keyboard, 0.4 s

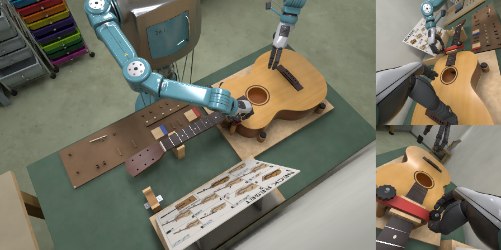R 197 930 499, 0 100 0, 96 0 28, 32, tips 16 24 124, 24 72 125, 6 71 125. L 352 860 752, 0 100 0, 23 0 97, 96, tips 15 12 123, 21 -106 124, 4 -106 125. Base. Camera 1089, 0 89 45, 100 0 0

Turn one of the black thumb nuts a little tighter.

R> x25 thumb 2 26 -8 index -1 -15 -3 middle -1 -14 -4
